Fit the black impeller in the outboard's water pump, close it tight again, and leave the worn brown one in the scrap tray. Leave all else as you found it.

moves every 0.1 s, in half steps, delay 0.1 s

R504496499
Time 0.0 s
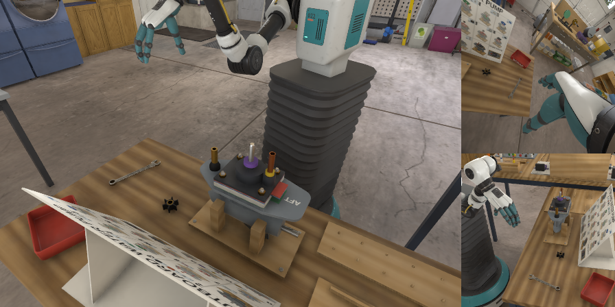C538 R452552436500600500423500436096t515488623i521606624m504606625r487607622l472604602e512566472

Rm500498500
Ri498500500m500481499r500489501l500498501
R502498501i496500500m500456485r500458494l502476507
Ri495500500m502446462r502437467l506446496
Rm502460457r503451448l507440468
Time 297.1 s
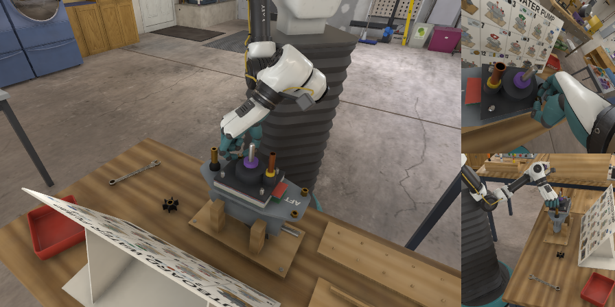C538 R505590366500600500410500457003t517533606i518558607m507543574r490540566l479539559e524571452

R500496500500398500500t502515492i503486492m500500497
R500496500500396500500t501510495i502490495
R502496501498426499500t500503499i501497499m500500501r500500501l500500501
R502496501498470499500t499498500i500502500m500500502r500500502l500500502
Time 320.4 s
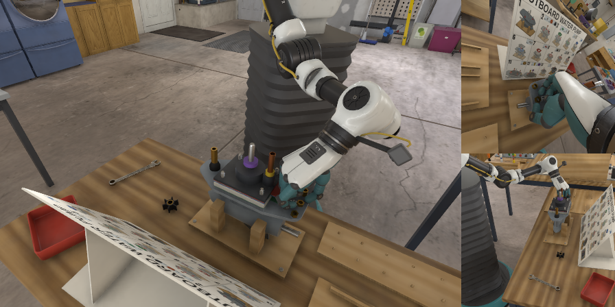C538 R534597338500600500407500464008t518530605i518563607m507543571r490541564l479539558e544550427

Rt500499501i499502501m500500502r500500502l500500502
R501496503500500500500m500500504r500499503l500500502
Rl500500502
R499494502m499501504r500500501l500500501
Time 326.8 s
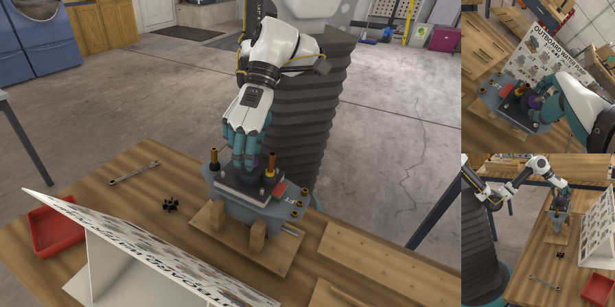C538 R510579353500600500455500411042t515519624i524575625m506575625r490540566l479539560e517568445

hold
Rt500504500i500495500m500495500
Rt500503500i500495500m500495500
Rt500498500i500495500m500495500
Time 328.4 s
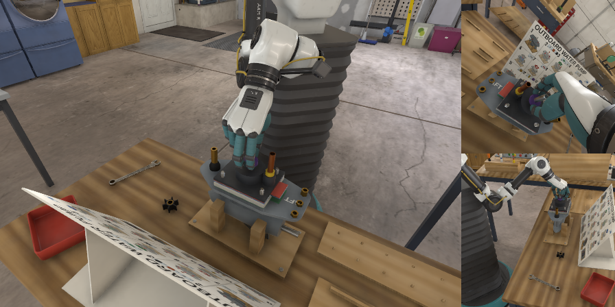C538 R510578353500600500455500411023t515529624i524567625m506567625r491540558l479540552e517568445

R501448503m500496499r499501499l500501499
R501440503t501512497m500495499
R501438503t501513496i499494498m500494498r500502499
R502454501
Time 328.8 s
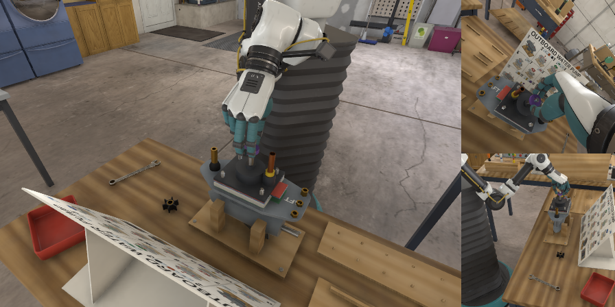C538 R510570353500600500455500411023t515529624i524567625m506567625r490541557l478541551e518566441

hold
R503494503t502516495i499492498m500493497
Rt502518495i498491498m500491497
Rt502519494
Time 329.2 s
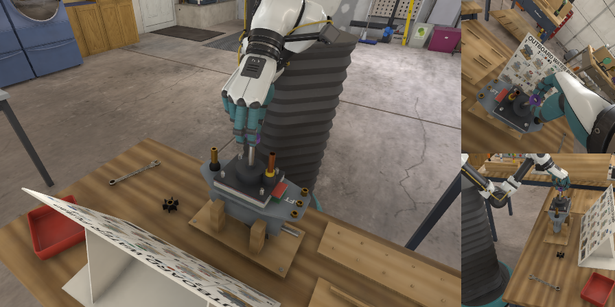C538 R510564353500600500455500411023t515529624i524567625m506567625r490543556l478542551e518564438

Ri498490498
hold
R504496501t501517495i499491498
Rt501516495m499492497
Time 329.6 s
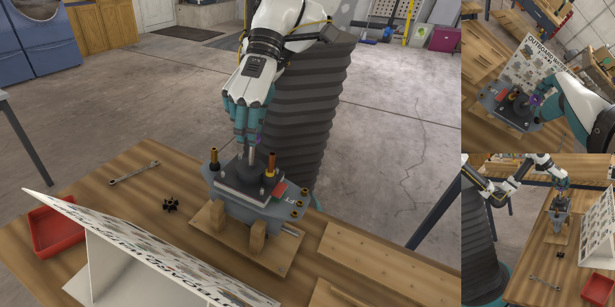C538 R510564353500600500455500411022t515529624i523567625m507567625r490543556l478542551e518564438

Rt501514496i499492498m499493498
Ri499493498
Rt501513497m500494498
Rt501512497
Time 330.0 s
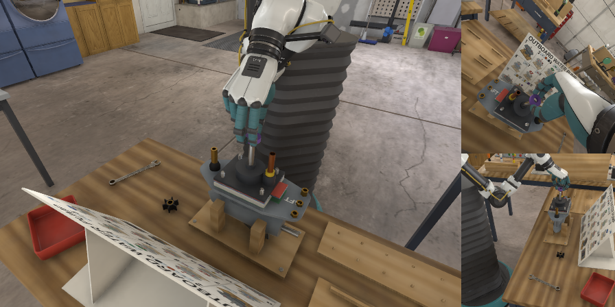C538 R510564353500600500455500411023t515529624i524567625m506567625r490543556l478542551e519564438

R489498507500504500500i499494498
R466502514498510499500t501511497m500495498
R436512527497518501500
R409528538497524501500t501512497
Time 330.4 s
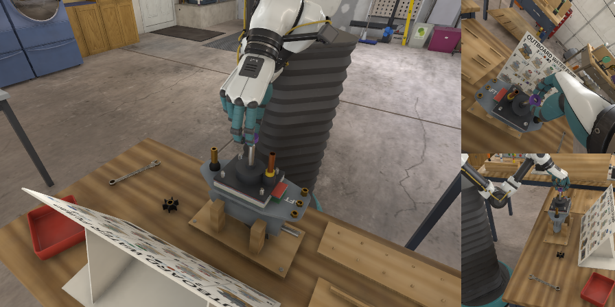C538 R507565354500600499451499413023t515529624i524567625m506567625r490543556l478542551e513565440

R397546547499526502500t501514496i499493498m500494498
R398562551501524503500t501515496m500493498
R411576556501522503500
R427590559501516503500
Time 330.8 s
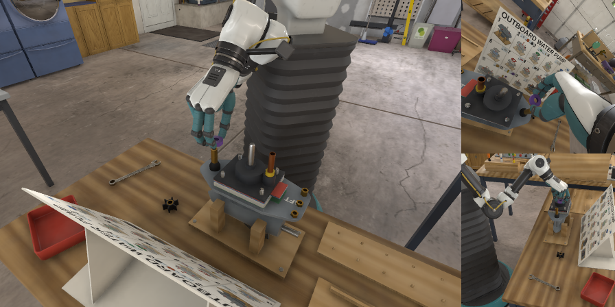C538 R490573361499600499439499421023t515529624i524567625m506567625r490543556l478542551e496566449

R440600564500512500500
R447606566
R452606572501504498500
R452602577501500498500t501513496m500494497
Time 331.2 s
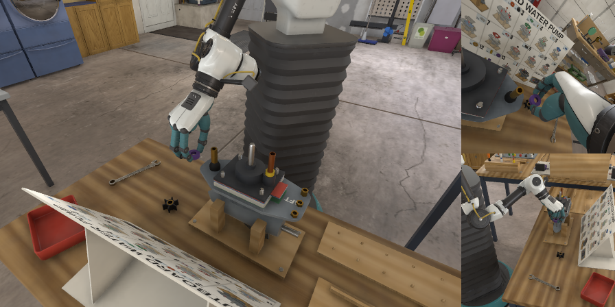C538 R476594374499600500433499426023t515529624i524567625m506567625r490543556l478542551e476564473

R450598582500498500500
R447594585500494500500
R446588589500492500500t501516495i499492498m500493498
R444580595500488500500t501519494i499491497m500492497
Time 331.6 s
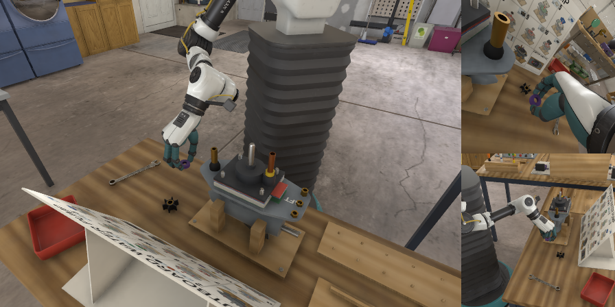C538 R466613390499600500434499425023t515529624i524567625m506567624r490543556l478542551e465555490

R447570594500484500500i499490498m500491497
R449558586502480501500
R460548567500480500500
R476540540500484500500t502517494i498491497m500492497
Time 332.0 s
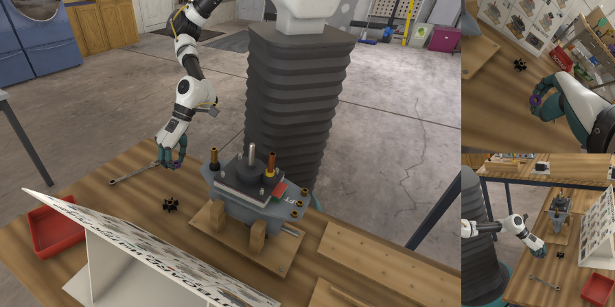C538 R457625405499600500441500419022t515529624i524566625m506567625r490543556l478542551e457546499

R489536519t502516496i498492498m500493498
R498532506t502514496i499493498
R502526501
R503514497500500500500m500494498
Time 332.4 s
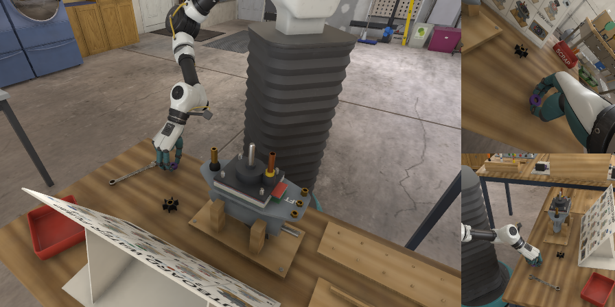C538 R453634411499600500447500415023t515529624i524567625m506567625r490543556l478542551e459547502

Rt500508498i499496499m500496499
Rt500501500i499500500m500499500
Rt500498500i500502500m500502500
Rt500496500i500504500m500504500
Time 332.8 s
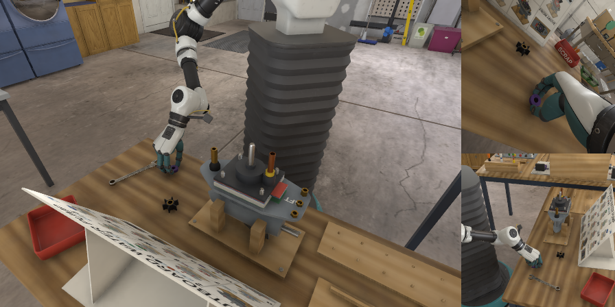C538 R453635411500600500447500415025t515528624i523568625m506567625r490543556l478542551e460547502

Rt500493500i500507500m500507500r500499502l500499501
Rt500493500i500505500l500499503
Rm500502500r500498506l500499503
Rr500499504l501499506
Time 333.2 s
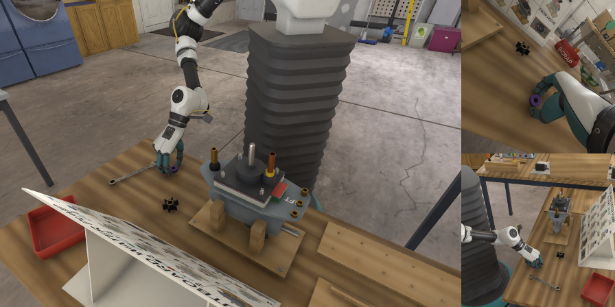C538 R453635411500600500447500415038t515521624i524574625m506574625r490542558l478541553e460547502

Rl501499504
Rr500500502l500500503
Rr500500502l500500502
Rr500500502
Rr500500502
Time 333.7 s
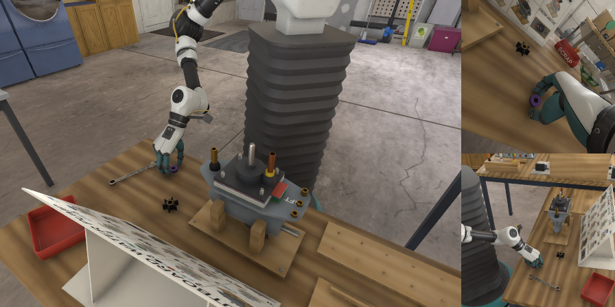C538 R453635411500600500447500415039t515520624i524574625m506574625r490541563l478540559e460547502

Rr500500502
hold
hold
R503498497
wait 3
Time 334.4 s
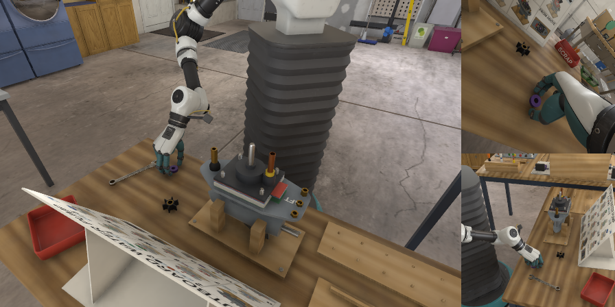C538 R453635411500600500447500415039t515520624i524574625m506574625r490541565l478540559e460548502

R501476498t500489500i500512500m500511500
R504456495t500483500i500521499m500517500
R514444479499500508500i500516500
R526446460500500517500i500506500
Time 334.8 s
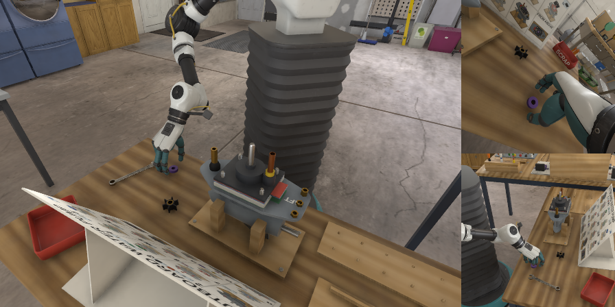C538 R454629410498600500447499415070t515505624i524592625m506589625r490541565l478540559e456543501

R542438434498502523500i500499500
R555426415497504522500
R564416408494506517500
R566412406494508513500
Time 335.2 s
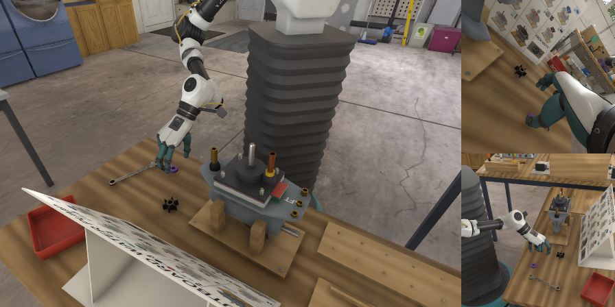C538 R462616396485599498446490417073t515503624i524591625m506590625r490541565l478540559e465555495

R567408411495508507500
R568406413497508503500
R570406419496506499500
R574408420498504495500
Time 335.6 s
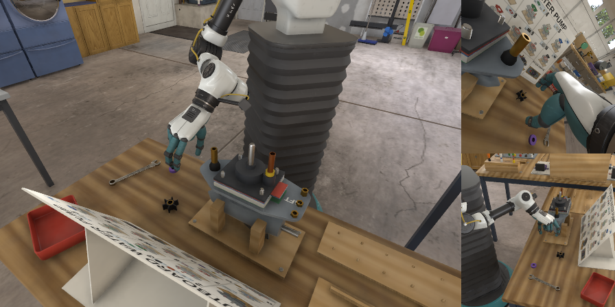C538 R474599379482598496442486420073t515503624i524591625m506590625r490541565l478540559e482567479

R579408424499502491500
R585410426499500489500
R591414432501498485500
R592416435503494484500
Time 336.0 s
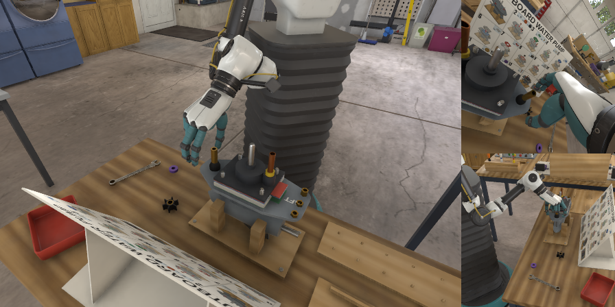C538 R490583365489599496440490420073t515503624i524591625m506590625r490541565l478540559e500571459

R595416440505490485500
R591422445506488487500
R576436458506490489500
R557450471505492493500
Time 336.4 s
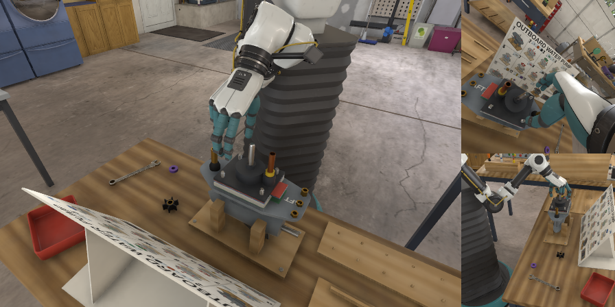C538 R507569354498600499445498416073t515503624i524591625m506590625r490541565l478540559e518566441

R530472487
hold
R501496503
hold
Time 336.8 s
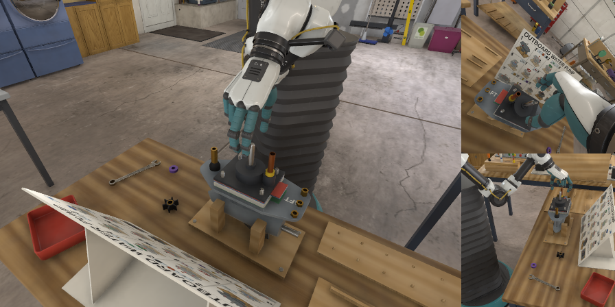C538 R510565352500600500447500415073t515503624i524591625m506590625r490541565l478540559e521564437

hold
hold
R503496503
R502496505
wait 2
